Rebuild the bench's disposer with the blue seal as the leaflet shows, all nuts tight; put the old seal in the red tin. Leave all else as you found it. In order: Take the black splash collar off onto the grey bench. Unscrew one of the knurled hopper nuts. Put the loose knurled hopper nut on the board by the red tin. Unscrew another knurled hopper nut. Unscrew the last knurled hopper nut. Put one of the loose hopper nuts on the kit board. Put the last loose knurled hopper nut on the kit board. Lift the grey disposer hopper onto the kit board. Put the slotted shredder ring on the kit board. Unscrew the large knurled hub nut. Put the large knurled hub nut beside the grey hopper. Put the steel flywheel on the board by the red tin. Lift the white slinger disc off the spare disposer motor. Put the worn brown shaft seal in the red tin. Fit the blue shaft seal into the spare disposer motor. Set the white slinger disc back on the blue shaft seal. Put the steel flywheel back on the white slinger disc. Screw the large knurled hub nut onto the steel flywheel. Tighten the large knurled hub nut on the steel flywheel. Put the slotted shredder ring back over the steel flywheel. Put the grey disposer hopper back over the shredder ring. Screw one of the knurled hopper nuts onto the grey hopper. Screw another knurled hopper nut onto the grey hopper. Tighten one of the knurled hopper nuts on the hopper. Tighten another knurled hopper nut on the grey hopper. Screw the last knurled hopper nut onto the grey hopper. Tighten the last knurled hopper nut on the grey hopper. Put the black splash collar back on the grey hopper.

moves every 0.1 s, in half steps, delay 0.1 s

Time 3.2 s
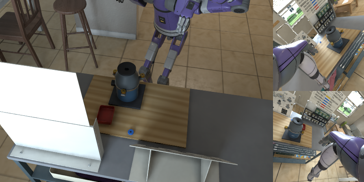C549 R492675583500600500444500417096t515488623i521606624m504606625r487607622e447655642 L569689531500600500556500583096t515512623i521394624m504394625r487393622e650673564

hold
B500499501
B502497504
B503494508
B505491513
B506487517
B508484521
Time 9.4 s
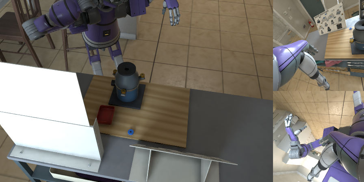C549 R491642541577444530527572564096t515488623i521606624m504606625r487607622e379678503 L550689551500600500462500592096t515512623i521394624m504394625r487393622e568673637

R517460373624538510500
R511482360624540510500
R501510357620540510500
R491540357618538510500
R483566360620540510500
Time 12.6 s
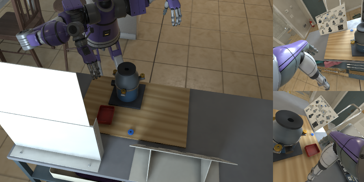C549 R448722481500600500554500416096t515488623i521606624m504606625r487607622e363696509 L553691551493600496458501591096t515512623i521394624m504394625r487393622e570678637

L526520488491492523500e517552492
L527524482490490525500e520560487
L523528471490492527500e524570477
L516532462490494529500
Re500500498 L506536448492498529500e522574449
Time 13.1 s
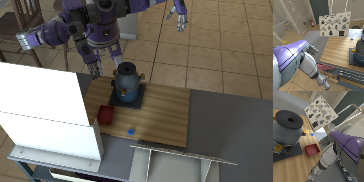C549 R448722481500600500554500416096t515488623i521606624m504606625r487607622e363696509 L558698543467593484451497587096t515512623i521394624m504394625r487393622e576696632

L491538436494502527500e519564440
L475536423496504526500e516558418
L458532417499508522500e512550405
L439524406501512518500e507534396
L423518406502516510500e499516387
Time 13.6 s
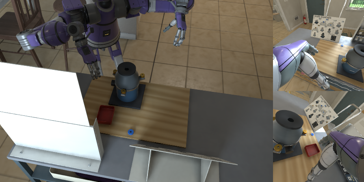C549 R449722481500600500554500416096t515488623i521606624m504606625r487607622e363697509 L547706520447584487460488591096t515512623i521394624m504394625r487393622e579711608

L407514405504518503500e491502381
L396510410505518497500e483484382
L387506416505518491500e473468381
L387502429505516482500e466454390
L391502441504514476500e460444403
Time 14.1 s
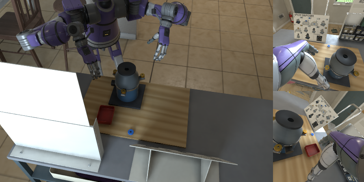C549 R449722481500600500554500416096t515488623i521606624m504606625r487607622e363696509 L521708500452587500474486595096t515512623i521394624m504394625r487393622e573705576

L398504450502512472500e454440412
L409506458500510470500e450434426
L422508466499506469500e448430440
L435504472497504469500e451432450
L449506476497504469500e451444460
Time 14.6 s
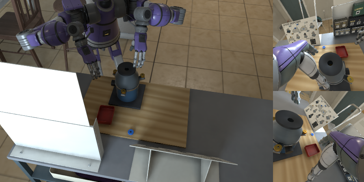C549 R448722481500600500554500416096t515488623i521606624m504606625r487607622e363696509 L499710489478597504478491597096t515512623i521394624m504394625r487393622e560687556

L461506480496502471500e454448469
L472502486495500477500e464458481
L479502489495500481500e470466485
L487502492496500487500e479478491
L495500495497500493500e488486496
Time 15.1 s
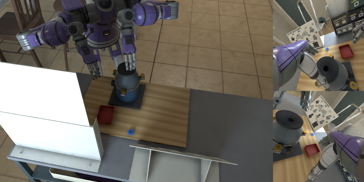C549 R448722481500600500554500416096t515488623i521606624m504606625r487607622e363696509 L492711485499600500478500598096t515512623i521394624m504394625r487393622e550676551

hold
L500498500
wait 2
Lt500501500i500499500
Lt500506498i500493497m500496498r500499499
Lt500514493i500485492m500489494r500492496
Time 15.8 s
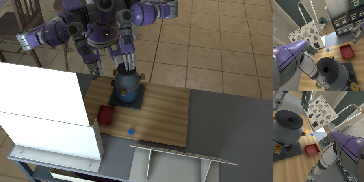C549 R448722481500600500554500416096t515488623i521606624m504606625r487607622e363696509 L492711485500600500478500598096t515515622i521392623m504392624r487392621e550675550

Lt502520487i500479486m500483489r500484490
Lt501518486i500481485m500484488r500482488
Lt497511490r500489491
Lt499504495m500492493r500493494
Lr500494495
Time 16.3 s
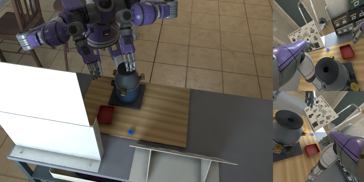C549 R448722481500600500554500416096t515488623i521606624m504606625r487607622e363696509 L492711485500600500478500598096t515536607i521370607m504372610r487373608e550675551

hold
hold
Ri501500500r500493501
Ri502500500m501500500r500467498
Ri502500500m502500500r502439474
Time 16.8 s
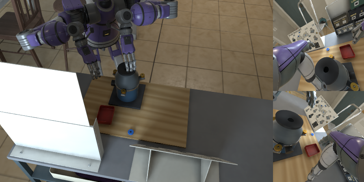C549 R448722481500600500554500416096t515488623i522606624m504606625r487594623e363696509 L492711485500600500478500598096t516536606i521370607m504370608r487369605e550675551

Rr502446453
Rr504472451
Rr501493474
hold
Rr500500495
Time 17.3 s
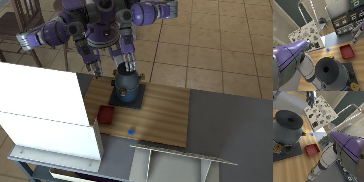C549 R448722481500600500554500416096t515488623i523606624m506606625r490540571e363696509 L492711485500600500478500598096t516536606i521370607m504370608r487369605e550675551

L500506500500500498500t500496505i500506505m500505505r500506505
L498520500t500490509i500511509m500511509r500512509
L498528500t500488509i500513510m500512510r500513510
L500528500t500490506i500506504m500506504r500505504
L500522500t500494504i500505504m500505504r500505503
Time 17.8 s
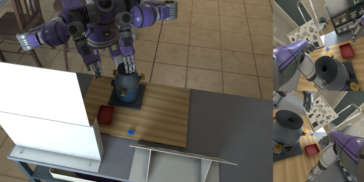C549 R448722481500600500554500416096t515488623i523606624m506606625r490540566e363696509 L492716485500600500478500598096t516524616i521382617m504381618r487381614e550678550

Lt500495503i500505502m500503501r500503502
L500502500t500508495i500501501m500501501r500501501
Lt500503498i500501500m500501501r500501501
Lt500499500i500499500m500501501
Lt499497501
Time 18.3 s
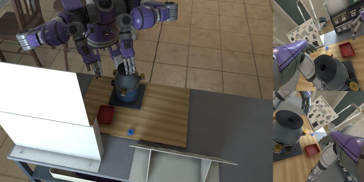C549 R449722481500600500554500416096t515488623i523606624m506606625r490540566e363696509 L492717485500600500478500598096t516524616i521385619m504384620r487384616e550678550

Lt500497501
Rt500505501i501492501m500495500 L500504500t500487504i500509503m500505501
R500498500t500510501m500489500 L500514498t500500501i500501500m500501500
Rt500508501i500493501 L500522498i500498499m500499500
Rt500506500i500496500m500495500 L500524500t500506498
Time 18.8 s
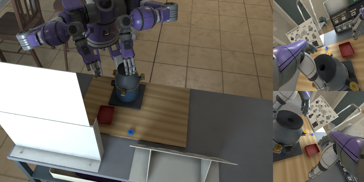C549 R448722481500600500554500416086t515496624i524598625m506597625r490540566e363696509 L492720485500600500478500598096t515519619i521387619m504386620r487384616e550680549

Rt500504501 L502522500
Rt500513501i500493500m500494500r500500498 L502518500
Rt499500500i500501500m500499500r501500500 L500512500
Rt500497499i500502500
Rr500500501
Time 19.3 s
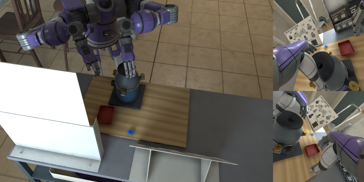C549 R449722481500600500554500416078t515501625i524594626m506594625r491540566e363696509 L492724485500600500478500598096t515521618i521385619m504385620r487384616e551682549

hold
Rt500499500
Rt500506500i500496500m500495500 Lt500495503i500504503m500505503r500505503
R500498500t500512500i500490500m500489500 Lt500490506i500510506m500511505r500511505
Rt500513500i500489500m500488500 Lt500488505i500512506m500512504r500512504
Rt500512500i500489500m501488500 Lt500488504i500514504m500512502r500511502
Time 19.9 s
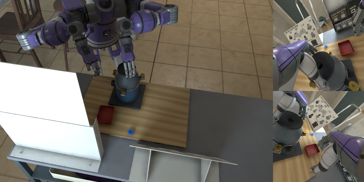C549 R448721481500600500554500416062t515509624i524586626m506585625r490540566e363696509 L492724485500600500478500598096t515513623i521393624m504394625r488394621e551682549

Rt500511500i500489500m501488500 Lt500489502i500511502m500507501r500507501
Rt500510500i500488500m500488500 Lt500504498i500504500m500501500r500506500
Rt500508500i500493500m500495500 Lt500489502i500508502m500505501r500505500
Rt500502500i500494500m500496500 Lt501468503i499518503m500511501r500503500
Rt500502500 Lt502450499i499528502m500516500
